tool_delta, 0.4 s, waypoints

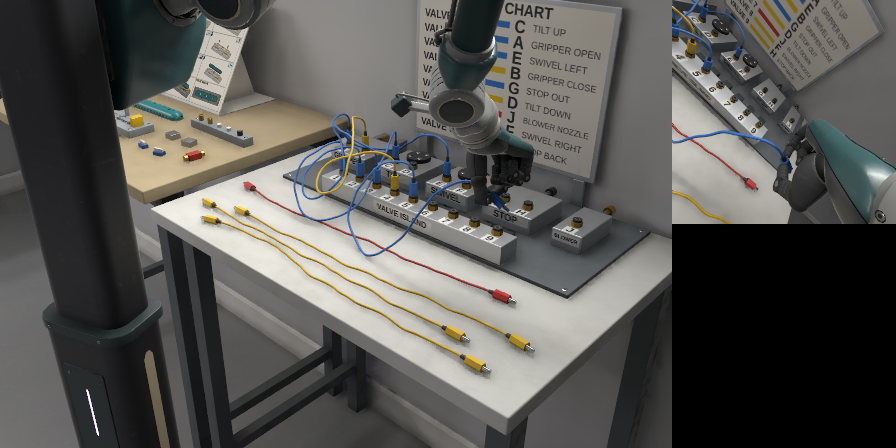R 223 448 912, 11 99 -9, 63 0 77, 2, tips 18 35 106, 18 59 108, 6 45 62, -10 43 56, -22 42 51. Base. Camera 600, -1 46 89, 100 2 0

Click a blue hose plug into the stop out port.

R516576490501555489498t502518489i504483490m500500500r500500500l500500499 B500500500
